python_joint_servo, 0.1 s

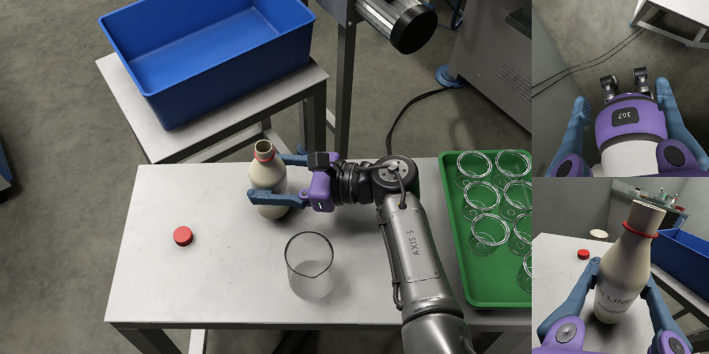R joints 30 48 -9 45 -54 71 -94, 600 -516 82, 70 69 -21, 70 -71 0, 57. L joints 113 6 -79 91 -67 102 -91, 375 -37 360, 0 0 -100, 0 -100 0, 100. Torso joints 132. Camera 171 -345 747, 53 -22 -82, -50 -86 -9
right.servo_j([0.529, 0.835, -0.157, 0.781, -0.946, 1.233, -1.636])
right.gripper.move(0.057)
left.servo_j([1.969, 0.104, -1.384, 1.582, -1.163, 1.778, -1.581])
left.gripper.move(0.100)
torso.move(0.132)

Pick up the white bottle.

right.servo_j([0.522, 0.846, -0.155, 0.803, -0.943, 1.228, -1.619])
right.gripper.move(0.051)
left.servo_j([1.969, 0.104, -1.384, 1.583, -1.163, 1.778, -1.580])
